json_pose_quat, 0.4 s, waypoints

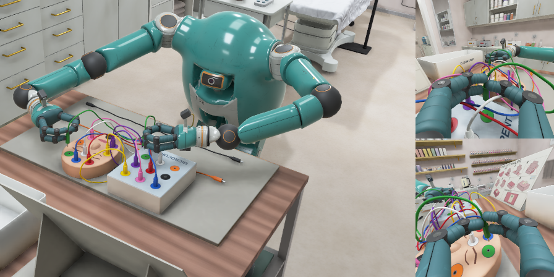R 748 -139 123, 30 95 -6, 95 -31 -9, 2, tips 0 -10 129, 12 5 132, -12 13 131. L 660 47 143, 51 -86 -5, -86 -50 -7, 0, tips 0 10 129, 12 -4 130, -12 -9 132. Base. Camera 1681 721 912, -77 -36 -53, -47 88 9
{"right": {"position": [0.748, -0.139, 0.123], "rotation": [0.430, -0.605, -0.403, -0.536], "gripper": 0.002, "thumb": [0.000, -0.010, 0.129], "index": [0.012, 0.005, 0.132], "middle": [-0.012, 0.013, 0.131]}, "left": {"position": [0.660, 0.047, 0.143], "rotation": [0.322, 0.615, -0.380, 0.611], "gripper": 0.000, "thumb": [0.000, 0.010, 0.129], "index": [0.012, -0.004, 0.130], "middle": [-0.012, -0.009, 0.132]}, "base": [0.000, 0.000, 0.000]}

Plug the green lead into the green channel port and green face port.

{"right": {"position": [0.748, -0.138, 0.120], "rotation": [0.433, -0.606, -0.400, -0.534], "gripper": 0.000, "thumb": [0.000, -0.007, 0.128], "index": [0.012, 0.000, 0.129], "middle": [-0.012, 0.010, 0.130]}, "left": {"position": [0.660, 0.048, 0.140], "rotation": [0.321, 0.616, -0.380, 0.611], "thumb": [0.000, 0.004, 0.125], "index": [0.012, 0.001, 0.127], "middle": [-0.012, -0.001, 0.127]}}
